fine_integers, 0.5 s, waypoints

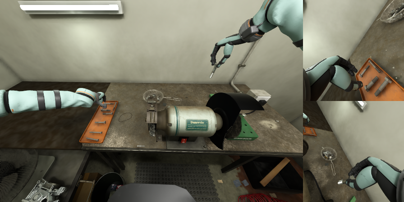R 517 -249 379, 0 1 -100, 93 37 0, 10, tips 13 28 104, 18 48 104, 4 53 106. L 554 327 103, 18 17 -97, -98 -1 -19, 25, tips 12 -20 105, 18 -58 106, 4 -58 106. Base. Head 2 40. Camera 103 4 550, 73 2 -68, 3 -100 0
51715,-24861,37943,-17594,-25924,-108,1009,1330,2781,10422,1831,4800,10447,365,5301,10575,55411,32682,10269,-20674,20142,-169,2500,1222,-2039,10482,1802,-5836,10574,376,-5762,10580,0,0,0,306,6994

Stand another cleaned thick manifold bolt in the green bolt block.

52260,-43221,35987,-16169,-26956,-106,50,1358,3992,10018,1771,4421,10309,392,4476,10246,57192,34677,6536,-21847,21669,-1191,2559,1232,-2028,10484,1800,-5841,10572,375,-5757,10584,4,13,3,302,6995
